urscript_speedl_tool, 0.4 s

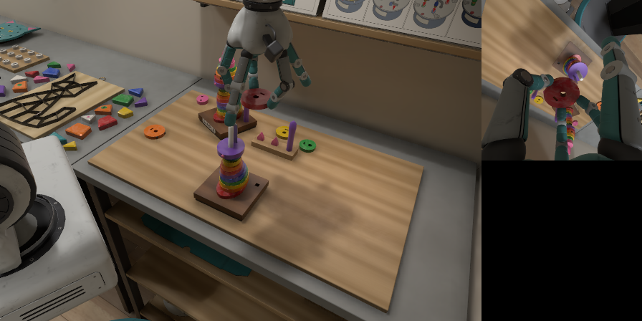R 38 299 538, 1 100 0, -69 1 72, 54, tips 0 -35 146, 94 -31 144, 21 28 146, -21 28 146, -99 -33 140. Base. Camera 570, 2 65 76, 100 -3 0

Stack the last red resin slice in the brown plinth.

speedl(in_tool([0.075, 0.063, 0.024, 0.00, -0.01, -0.61]), a=5)
rq_move(192)
set_thumb([0.000, 0.000, 0.000])
set_index([0.000, 0.000, 0.000])
set_middle([0.000, 0.000, 0.000])
set_ring([0.000, 0.000, 0.000])
set_little([0.000, 0.000, 0.000])
set_base([0.000, 0.000, 0.000])
